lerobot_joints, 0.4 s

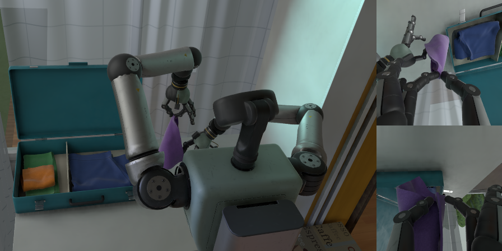R joints 90 37 -104 99 -41 19 -28, 532 -6 203, -5 65 -76, -100 -8 0, 22, tips 0 -21 145, 23 98 133, 0 19 147, -23 103 129. L joints 132 14 -115 92 -72 33 57, 559 53 417, 14 -1 -99, 34 94 4, 0, tips 0 11 143, 23 -77 145, 0 -7 144, -23 -78 145. Torso joints 787. Base. Camera -670 447 1320, 76 -28 -59, -26 -96 13
{"right_j1.pos": 90.3, "right_j2.pos": 37.2, "right_j3.pos": -104.4, "right_j4.pos": 99.0, "right_j5.pos": -40.8, "right_j6.pos": 19.1, "right_j7.pos": -27.7, "right_grip.pos": 17, "right_thumb_x.pos": 0.0, "right_thumb_y.pos": -20.6, "right_thumb_z.pos": 144.6, "right_index_x.pos": 23.0, "right_index_y.pos": 97.9, "right_index_z.pos": 133.2, "right_middle_x.pos": 0.0, "right_middle_y.pos": 18.8, "right_middle_z.pos": 146.7, "right_ring_x.pos": -23.0, "right_ring_y.pos": 102.7, "right_ring_z.pos": 129.1, "left_j1.pos": 132.3, "left_j2.pos": 13.8, "left_j3.pos": -114.8, "left_j4.pos": 92.4, "left_j5.pos": -72.3, "left_j6.pos": 32.6, "left_j7.pos": 56.7, "left_grip.pos": 0, "left_thumb_x.pos": 0.0, "left_thumb_y.pos": 10.7, "left_thumb_z.pos": 142.9, "left_index_x.pos": 23.0, "left_index_y.pos": -77.4, "left_index_z.pos": 145.4, "left_middle_x.pos": 0.0, "left_middle_y.pos": -7.0, "left_middle_z.pos": 143.9, "left_ring_x.pos": -23.0, "left_ring_y.pos": -77.8, "left_ring_z.pos": 144.8, "t1.pos": 786.6, "forward.pos": 0.0, "left.pos": 0.0, "turn_left.pos": 0.0}

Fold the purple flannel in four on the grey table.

{"right_j1.pos": 89.6, "right_j2.pos": 36.4, "right_j3.pos": -104.0, "right_j4.pos": 98.5, "right_j5.pos": -40.1, "right_j6.pos": 19.1, "right_j7.pos": -27.6, "right_grip.pos": 18, "right_thumb_x.pos": 0.0, "right_thumb_y.pos": -20.8, "right_thumb_z.pos": 145.0, "right_index_x.pos": 23.0, "right_index_y.pos": 103.9, "right_index_z.pos": 127.3, "right_middle_x.pos": 0.0, "right_middle_y.pos": 19.3, "right_middle_z.pos": 147.0, "right_ring_x.pos": -23.0, "right_ring_y.pos": 102.3, "right_ring_z.pos": 128.7, "left_j1.pos": 132.3, "left_j2.pos": 13.8, "left_j3.pos": -114.7, "left_j4.pos": 92.4, "left_j5.pos": -72.3, "left_j6.pos": 32.6, "left_j7.pos": 56.8, "left_grip.pos": 0, "left_thumb_x.pos": 0.0, "left_thumb_y.pos": -12.2, "left_thumb_z.pos": 130.0, "left_index_x.pos": 23.0, "left_index_y.pos": -77.2, "left_index_z.pos": 145.6, "left_middle_x.pos": 0.0, "left_middle_y.pos": 25.1, "left_middle_z.pos": 122.3, "left_ring_x.pos": -23.0, "left_ring_y.pos": -77.7, "left_ring_z.pos": 144.7, "t1.pos": 786.6, "forward.pos": -0.2, "left.pos": 0.0, "turn_left.pos": 0.0}
